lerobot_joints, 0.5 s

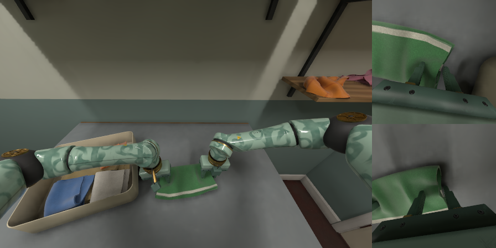R joints 94 28 -118 102 -115 65 53, 435 -103 19, -1 12 -99, 8 -99 -12, 46. L joints 73 36 -93 109 92 -87 107, 408 106 18, 2 -13 -99, -10 99 -13, 45. Torso joints 334. Base. Head 0 40. Camera 152 0 560, 77 0 -64, 0 -100 0
{"right_j1.pos": 94.2, "right_j2.pos": 28.0, "right_j3.pos": -118.1, "right_j4.pos": 101.7, "right_j5.pos": -114.6, "right_j6.pos": 64.9, "right_j7.pos": 53.3, "right_grip.pos": 42, "left_j1.pos": 73.5, "left_j2.pos": 35.6, "left_j3.pos": -93.4, "left_j4.pos": 109.0, "left_j5.pos": 92.3, "left_j6.pos": -86.9, "left_j7.pos": 106.7, "left_grip.pos": 41, "t1.pos": 334.0, "forward.pos": 0.0, "left.pos": 0.0, "turn_left.pos": 0.0, "pan.pos": 0.1, "tilt.pos": 40.0}

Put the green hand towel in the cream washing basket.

{"right_j1.pos": 93.9, "right_j2.pos": 28.0, "right_j3.pos": -118.0, "right_j4.pos": 101.4, "right_j5.pos": -114.7, "right_j6.pos": 64.6, "right_j7.pos": 53.4, "right_grip.pos": 17, "left_j1.pos": 73.4, "left_j2.pos": 35.0, "left_j3.pos": -93.6, "left_j4.pos": 108.2, "left_j5.pos": 92.8, "left_j6.pos": -87.0, "left_j7.pos": 106.5, "left_grip.pos": 22, "t1.pos": 333.7, "forward.pos": 0.1, "left.pos": 0.0, "turn_left.pos": 0.0, "pan.pos": 0.1, "tilt.pos": 40.0}
